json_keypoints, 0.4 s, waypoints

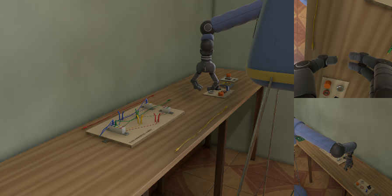R 593 -616 92, 0 0 -100, 98 18 0, 28, tips 0 -26 158, 15 24 160, -15 25 160. Base. Camera -66 1033 604, 52 -80 -31, -84 -54 0
{"arm": {"points": [592.7, -615.5, 211.8, 569.5, -620.3, 91.7, 617.0, -611.6, 91.9], "thumb": [0.0, -26.1, 158.4], "index": [15.2, 24.4, 159.7], "middle": [-15.2, 25.1, 159.8]}, "base": [0.0, 0.0, 0.000]}

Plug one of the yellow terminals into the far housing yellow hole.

{"arm": {"points": [459.1, -653.4, 218.3, 435.7, -658.2, 98.2, 482.7, -647.4, 98.3], "thumb": [0.0, -26.3, 158.4], "index": [15.2, 24.6, 159.9], "middle": [-15.2, 25.1, 159.5]}}
